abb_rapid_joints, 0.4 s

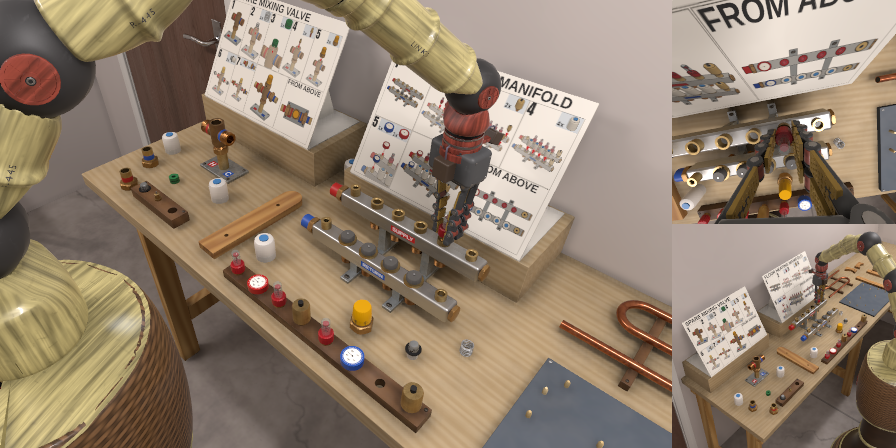R joints 43 36 19 74 0 51 166, 533 -476 148, 0 0 -100, -49 -87 0, 25. Torso joints 311. Base. Camera -201 -558 760, 70 29 -65, 38 -92 0
MoveAbsJ [43.5,36.2,18.7,74.2,0.0,50.6,165.8], vmax, fine, tool0;
g_MoveTo 24.7;
Set_torso [311.0];
Set_base [0.0,0.0,0.0];

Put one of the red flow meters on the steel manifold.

MoveAbsJ [43.4,36.0,18.7,74.3,-0.2,50.4,165.9], vmax, fine, tool0;
g_MoveTo 35.2;
